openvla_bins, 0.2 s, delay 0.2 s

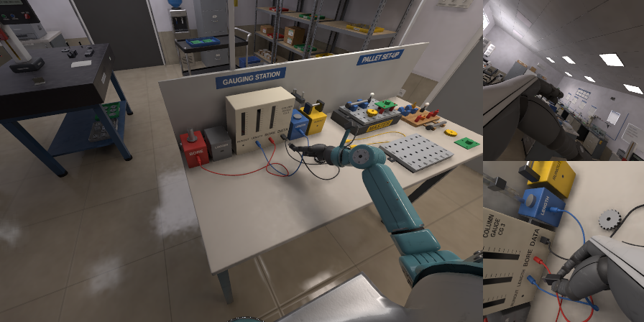R 200 -44 666, -92 -14 36, 36 7 93, 0, tips 15 37 124, 16 60 125, 7 44 63. L -417 50 -178, -49 -59 65, 82 -5 57, 96, tips 15 12 123, 21 -106 124, 4 -106 125. Base. Head -22 45. Camera 543, 0 -71 -71

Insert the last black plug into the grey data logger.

126 122 133 109 124 149 0 128 128 128 128 128 128 128 128 128 128 128 128 128 128 128 255 128 128 128 128 128 128 128 128 128 128 128 128 128 128
